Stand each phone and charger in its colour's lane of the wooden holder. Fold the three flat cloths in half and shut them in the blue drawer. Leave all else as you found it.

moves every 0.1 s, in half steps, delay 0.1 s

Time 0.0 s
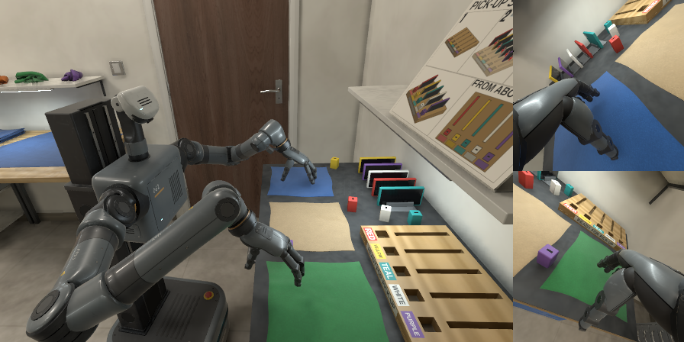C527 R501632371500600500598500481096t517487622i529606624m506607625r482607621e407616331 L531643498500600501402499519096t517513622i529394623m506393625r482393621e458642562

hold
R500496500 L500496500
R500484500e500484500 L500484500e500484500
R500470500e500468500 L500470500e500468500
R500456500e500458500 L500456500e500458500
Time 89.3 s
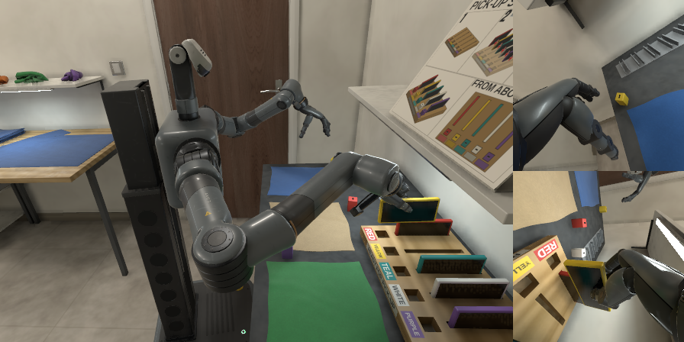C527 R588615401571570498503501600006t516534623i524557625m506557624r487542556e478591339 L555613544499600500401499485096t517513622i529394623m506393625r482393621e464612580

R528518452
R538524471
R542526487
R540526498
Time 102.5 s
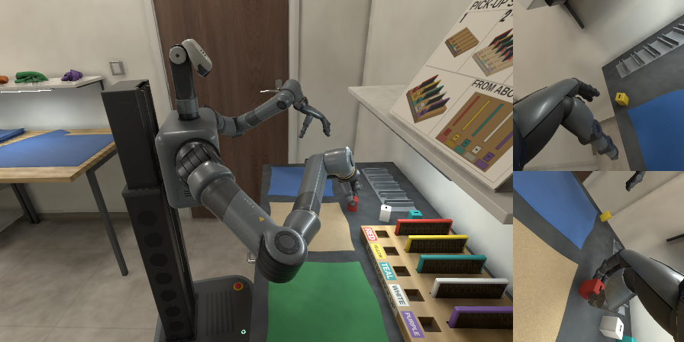C527 R571638452532594490530500595025t517525623i525566624m506566625r487541559e505609359 L555613544499600500401499485096t517513622i529394623m506393625r482393621e465612580

R501454491500498500500r500501498
R503450479500496500500
R507458460500492500500
R511478442500490500500
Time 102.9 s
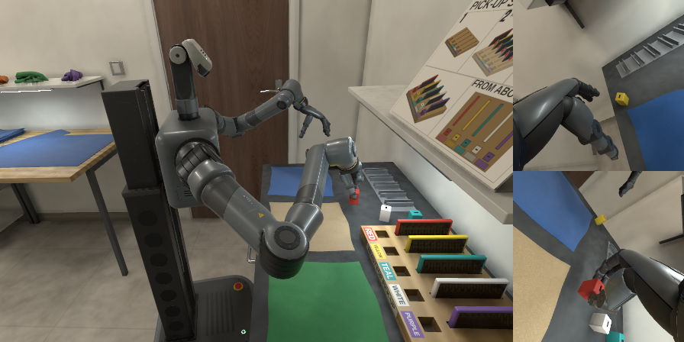C527 R572629449533594491528500596025t517525623i525566624m506566625r487542557e504604356 L555613544499600500401499485096t517513622i529394623m506393625r482393621e464612580

R513494429500488500500
R514498425500486500500
R514498427500488500500
R514500432498488499500
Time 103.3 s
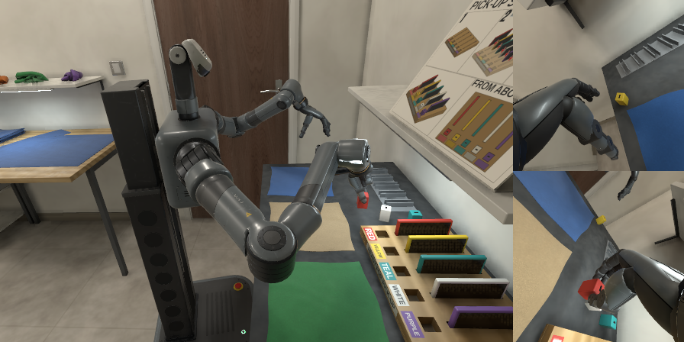C527 R575627434534594494519500598025t517525623i525566624m506566625r487542556e496599348 L555613544499600500401499485096t517513622i529394623m506393625r482393621e464612580

R511500437498488499500
R511500442499490502500
R509500448499492502500
R509500452500492500500
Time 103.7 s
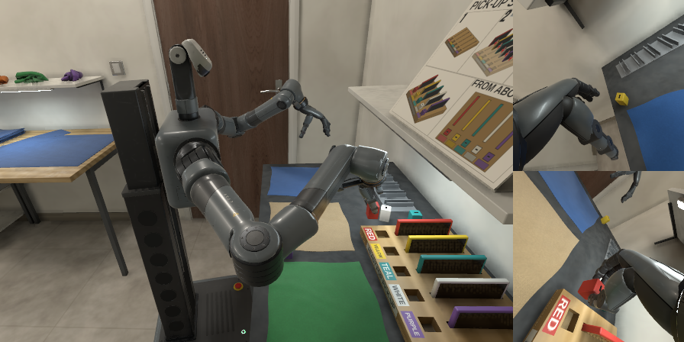C527 R577627421534594496511500599025t517525623i525566624m506566625r487542556e491596345 L555613544499600500401499485096t517513622i529394623m506393625r482393621e464612580

R510502459500492500500
R508506466
R506510473497498501500
R505514480
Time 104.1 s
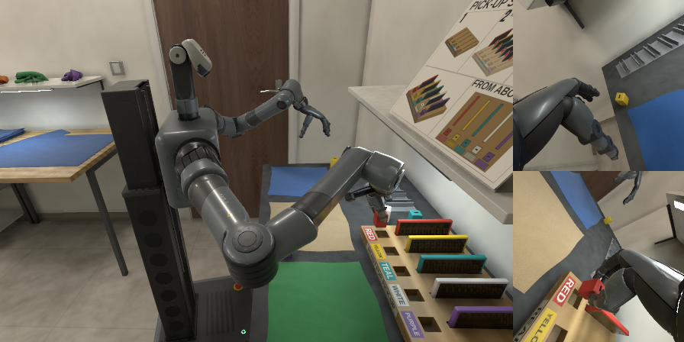C527 R579628413534594498506500600025t517525623i525566624m506566625r487542556e489595344 L555613544499600500401499485096t517513622i529394623m506393625r482393621e464612580

R503516488500498500500
R502512492
R503506495
R501502498
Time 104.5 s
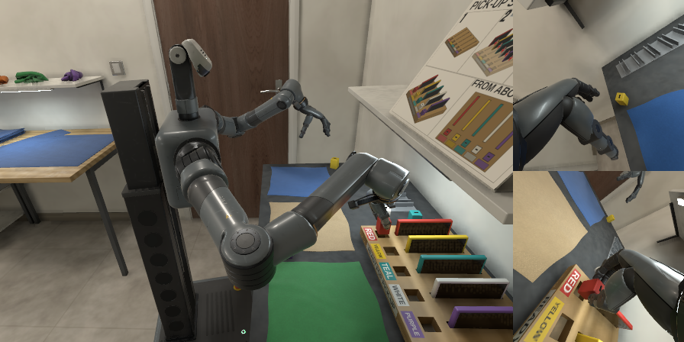C527 R580631410534594498505500600025t517525623i525566624m506566625r487542556e489596343 L555613544499600500401499485096t517513622i529394623m506393625r482393621e464612580

hold
hold
R499502502
R499504502
R499506502498500499500
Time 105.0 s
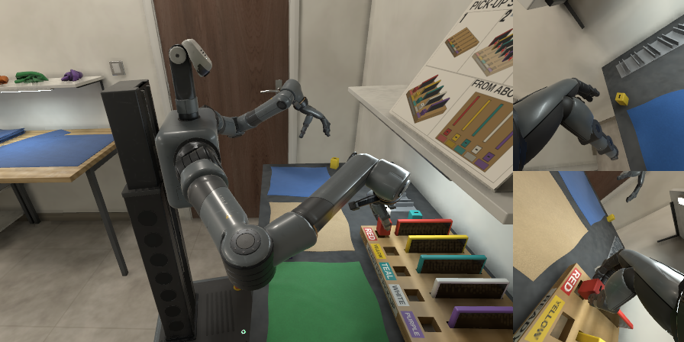C527 R580631410534594498505500600025t517525623i525566624m506566625r487542556e489596343 L555613544499600500401499485096t517513622i529394623m506393625r482393621e464612580

R499508502
R499508502
R499508502e500498500
R500510500e500498500
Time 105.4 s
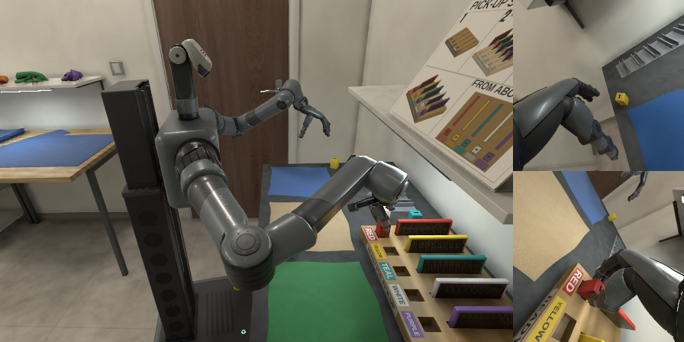C527 R580633410534594497505501600025t517525623i525566624m506566625r487542556e489597343 L555613544499600500401499485096t517513622i529394623m506393625r482393621e464612580

R500510500e500500500
R500510500
R500510500
R500510500
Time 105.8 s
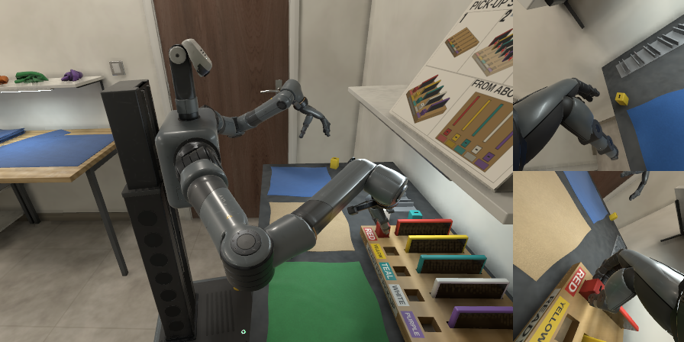C527 R580635410534594497505501600025t517525623i525566624m506566625r487542556e489597343 L555613544499600500401499485096t517513622i529394623m506393625r482393621e464612580

R500510500
R500508500
R499508502
R499508502
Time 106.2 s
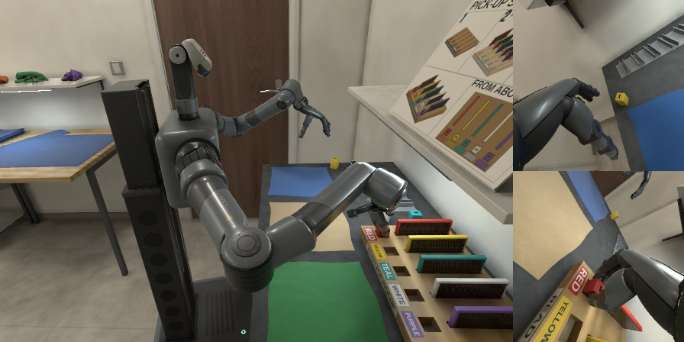C527 R580638410534594497505501600025t517525623i525566624m506566625r487542556e488598344 L555613544499600500401499485096t517513622i529394623m506393625r482393621e464612580

R500508500
R500506500
R498506499
R500500500
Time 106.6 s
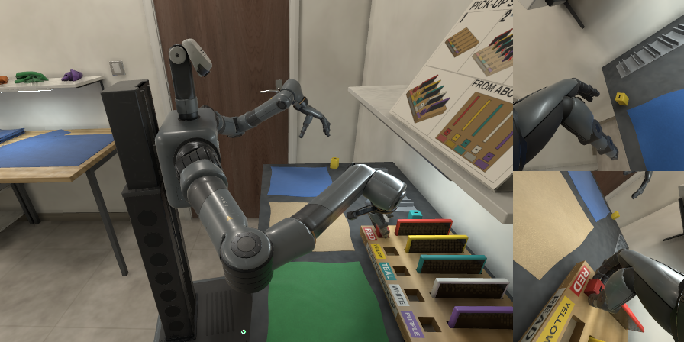C527 R580639411535594498505501600025t517524623i525566624m506566625r487542556e488598344 L554613544499600500401500485096t517513622i529394623m506393625r482393621e464612580

hold
hold
hold
hold
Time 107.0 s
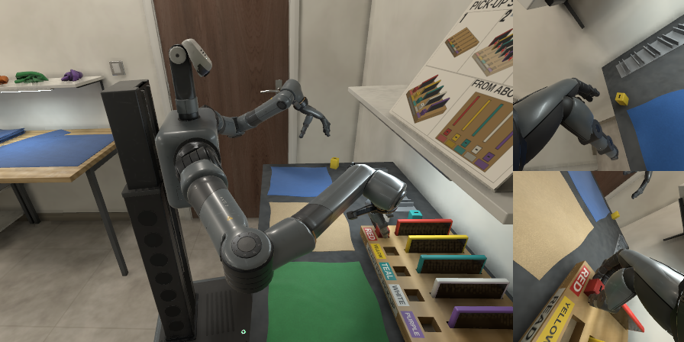C527 R580638411534594497505501600027t516523624i525566625m506566625r487542556e488598344 L555613544499600500401499485096t517513622i529394623m506393625r482393621e464612580

hold
Rt501510498i500495499m500495499
Rt500501500i500499500m500499500
Rt500499500i500501500m500501500
Rt500499500i500502500m500502500
Rt500498500i500503500m500502500
Rt500498500i500503500m500503500
Rt500492500i501511500m500510500r500499504
Rt500494500i501512500r500499505
Rt501496500i501512500r500500507
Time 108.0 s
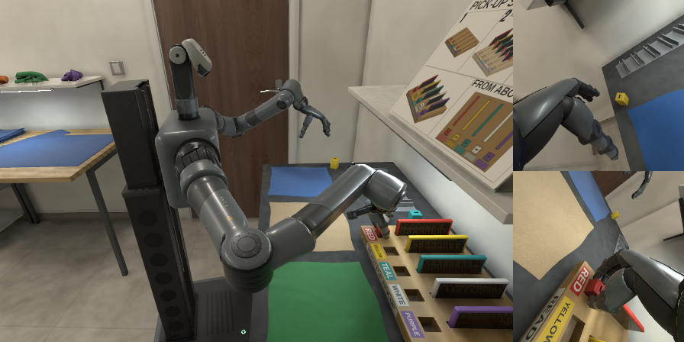C527 R580638411534594497505501600038t516518624i526572624m506573625r487541558e488598344 L555613544499600500401499485096t517513622i529394623m506393625r482393621e464612580

Ri501508500r500499506
Rr500499505
hold
Ri500501500
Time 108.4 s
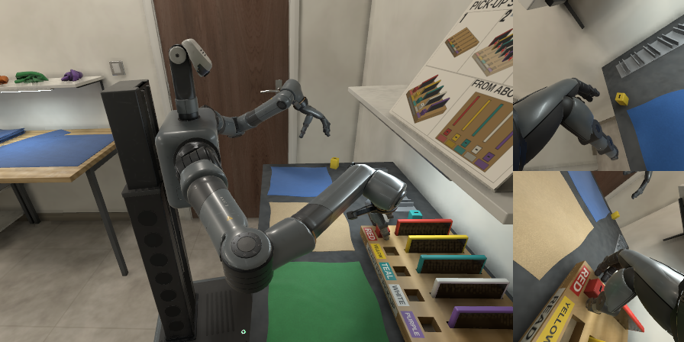C527 R580638410534594497505501600047t517516624i527582624m506578625r487540566e488598344 L555613544499600500401499485096t517513622i529394623m506393625r482393621e464612580

Ri500499500r500500501
hold
Ri500498500
Ri500498500
R498494499i500497500
R494484499i500497500
R489472503
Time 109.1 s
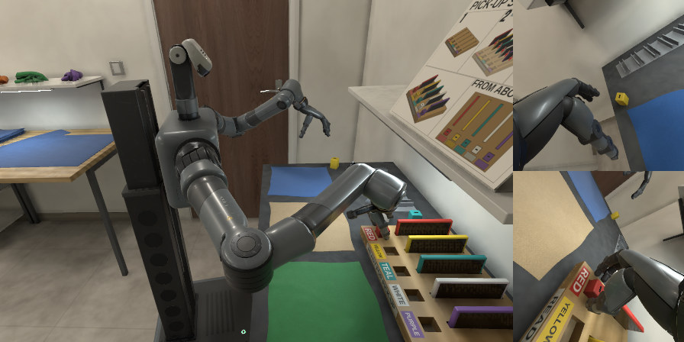C527 R579637411534594497505501600046t517516624i526579624m506578625r487540567e488598343 L555613544499600500401499485096t517513622i529394623m506393625r482393621e464612580

R485458505500502500500
R489462519500508500500
R501478542500518500500
R511492557500526500500
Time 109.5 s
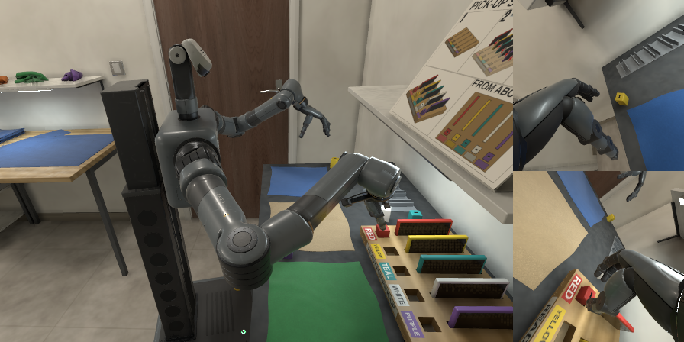C527 R577630415534594495512501599046t517516624i526578624m506578625r487540567e489595343 L554613544499600500401500485096t517513622i529394623m506393625r482393621e465612580

R515498562500528500500
R513502561502528501500
R513502558502526501500
R514502552501524498500
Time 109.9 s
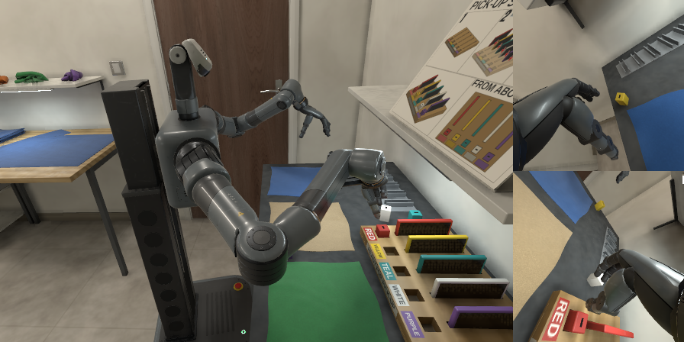C527 R580630426532594489530501595046t517516624i526578624m506578625r487540567e495598347 L555613544499600500401499485096t517513622i529394623m506393625r482393621e465612580

R519504548501520498500
R525508540501516498500
R530510529500510500500
R530512520500504500500
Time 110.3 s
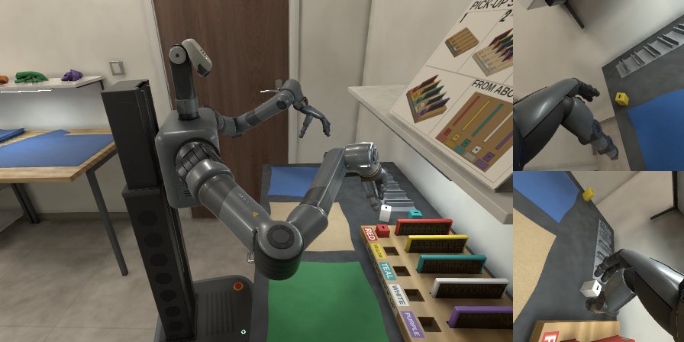C527 R586632436530594484543501590046t517516624i526578624m506578625r487540567e504603356 L555613544499600500401499485096t517513622i529394623m506393625r482393621e464612580

R528510512
R522508506
R516506505
R510504503
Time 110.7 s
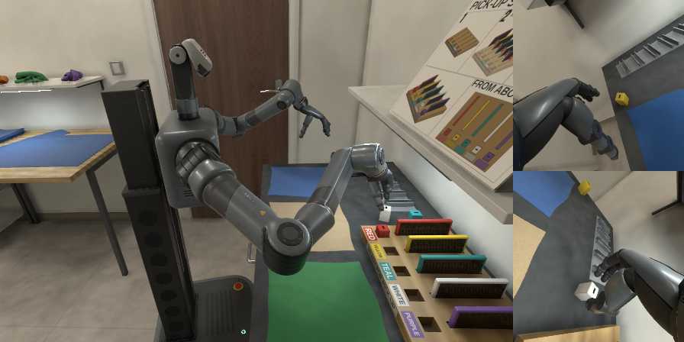C527 R591634438531594484544501590046t517516624i526578624m506578625r487540567e507605359 L555613544499600500401499485096t517513622i529394623m506393625r482393621e464612580

hold
hold
hold
R501504498
R504512498
